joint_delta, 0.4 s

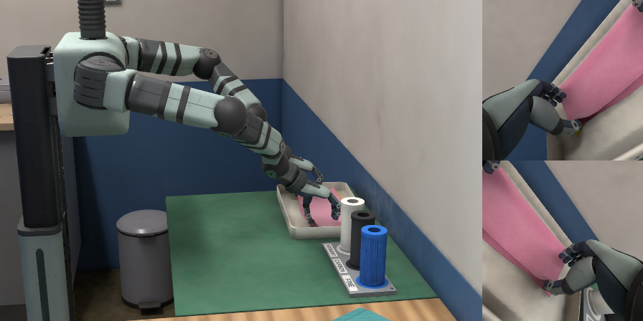R joints 79 17 64 73 28 40 -45, 623 -82 34, 18 0 -98, 98 0 18, 50, tips 13 8 105, 18 71 106, 3 70 105, -11 71 102. L joints 82 21 57 75 24 37 -42, 626 125 34, 18 0 -98, -98 -2 -18, 50, tips 13 -8 104, 17 -70 105, 4 -70 105, -11 -71 102. Torso joints 806. Base. Camera 193 -1883 780, 11 95 -30, 99 -12 -1

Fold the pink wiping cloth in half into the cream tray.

R515509517525545500516499t500500500i500500500m500499500r500499500 L517511512529535499515499t500500501i500500500m500500500r500500500 B500500500
